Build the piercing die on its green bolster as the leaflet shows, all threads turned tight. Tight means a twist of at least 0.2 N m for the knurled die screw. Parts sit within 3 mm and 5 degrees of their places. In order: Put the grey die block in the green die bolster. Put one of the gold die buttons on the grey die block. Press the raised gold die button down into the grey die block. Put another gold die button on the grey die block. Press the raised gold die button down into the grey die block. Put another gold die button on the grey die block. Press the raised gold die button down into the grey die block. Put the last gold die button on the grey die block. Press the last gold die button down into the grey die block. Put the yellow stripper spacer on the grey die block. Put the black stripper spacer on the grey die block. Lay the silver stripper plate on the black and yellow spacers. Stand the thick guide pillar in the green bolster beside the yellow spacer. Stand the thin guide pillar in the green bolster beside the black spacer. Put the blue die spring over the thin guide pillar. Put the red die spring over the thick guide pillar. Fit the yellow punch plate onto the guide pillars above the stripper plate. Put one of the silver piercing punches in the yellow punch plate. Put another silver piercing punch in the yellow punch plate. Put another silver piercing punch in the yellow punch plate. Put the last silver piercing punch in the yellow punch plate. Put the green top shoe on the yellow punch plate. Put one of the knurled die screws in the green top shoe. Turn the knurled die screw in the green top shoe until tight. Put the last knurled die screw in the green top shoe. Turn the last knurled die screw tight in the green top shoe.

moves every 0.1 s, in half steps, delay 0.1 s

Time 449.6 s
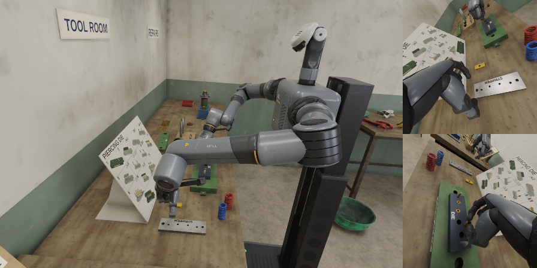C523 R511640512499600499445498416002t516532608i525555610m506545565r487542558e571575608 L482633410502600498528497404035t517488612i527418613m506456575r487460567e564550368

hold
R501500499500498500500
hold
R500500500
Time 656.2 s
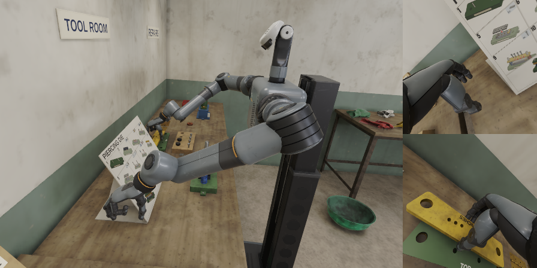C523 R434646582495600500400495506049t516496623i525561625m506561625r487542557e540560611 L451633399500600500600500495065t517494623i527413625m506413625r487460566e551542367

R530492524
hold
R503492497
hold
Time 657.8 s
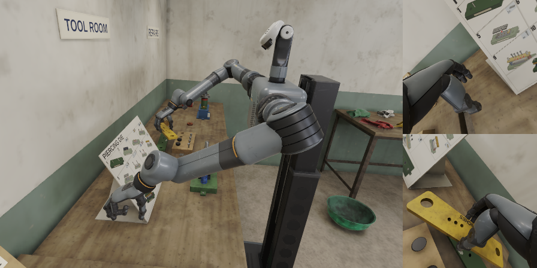C523 R450630576496600499412496453049t517495623i525561625m506561625r486543557e548541614 L451633399500600500600500495065t517494623i527413625m506413625r487460566e551542367

Re499496499
hold
hold
R506488494500494500500
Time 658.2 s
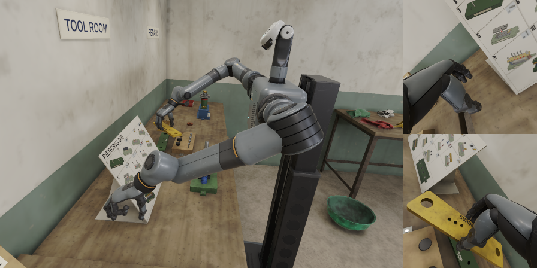C523 R452625571497600498420496440049t517496623i525561625m506561625r486543557e549539614 L451633399500600500600500495065t517494623i527413625m506413625r487460566e551542367

R513482487501488501500
R522472480503480500500
R528466474501470499500
R532464470501464499500
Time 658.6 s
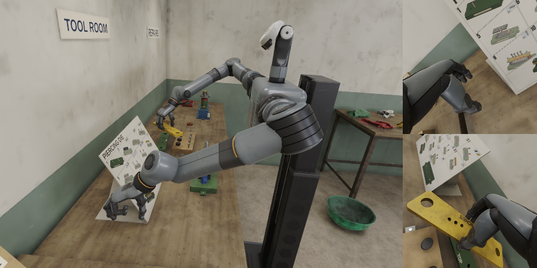C523 R454623569496600498425496434049t517496623i525561625m506561625r486543557e550539614 L451633399500600500600500495065t517494623i527413625m506413625r487460566e551542367

R532464467500462500500
R533462466500462500500
R532462467501462499500
R533462468501462499500
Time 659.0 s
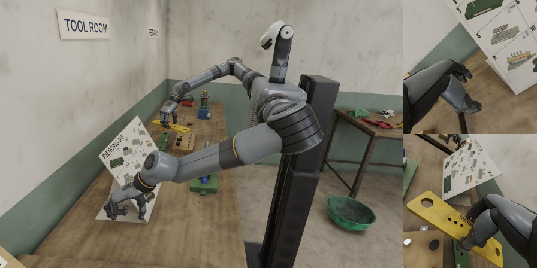C523 R461617563497600497446496416049t517496623i525561625m506561625r486543557e551538614 L451633399500600500600500495065t517494623i527413625m506413625r487460566e551542367

R535464467501462499500
R535470467501462499500e493492496
R535474464501462499500e489492495
R536482463501462501500e490496496
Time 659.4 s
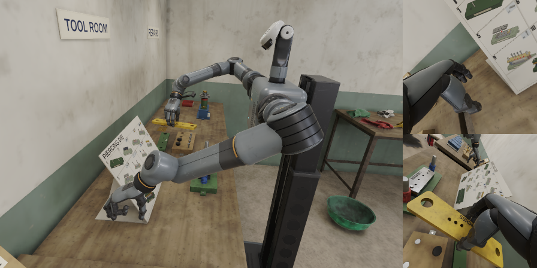C523 R468612556497600497472496404049t517496623i525561625m506561625r486543557e551538614 L451633399500600500600500495065t517494623i527413625m506413625r487460566e551542367

R538488461501462501500e487500496
R539492463501462499500e487500496
R539490463501462499500e482500493
R538490461500462500500e482500493
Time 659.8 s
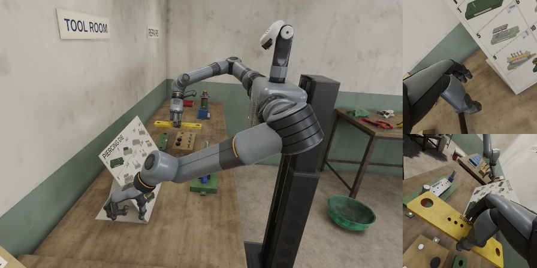C523 R475611549498600496496496400049t517496623i525561625m506561625r486543557e548538613 L451633398500600500600500495065t517494623i527413625m506413625r487460566e551542367

R538490461500462500500e482500493
R538492461501462501500e480502492
R538492461501462501500e479500490
R538492461500462500500e479498490
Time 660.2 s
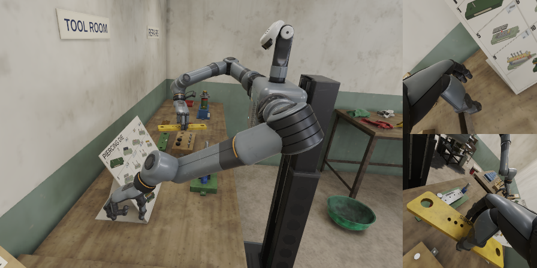C523 R484611540499600495528496404049t517496623i525561625m506561625r486543557e544538612 L451633398500600500600500495065t517494623i527413625m506413625r487460566e551542367

R539492463500464500500t503552494e476498488
R540492461501462501500
R538492461501462501500
R536490463501462501500
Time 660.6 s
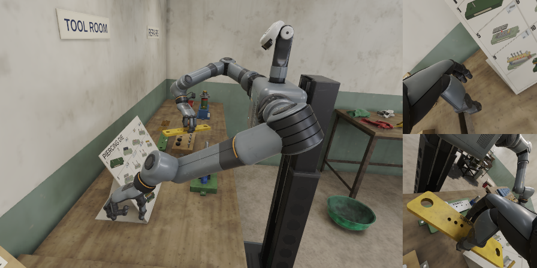C523 R492611532500600495554496416049t517496623i525561625m506561625r486543557e538539609 L451633399500600500600500495065t517494623i527413625m506413625r487460566e551543367

R539492463501462501500
R539494463500462503500
R538496461499464501500e467500476
R538498461500462500500e461500471
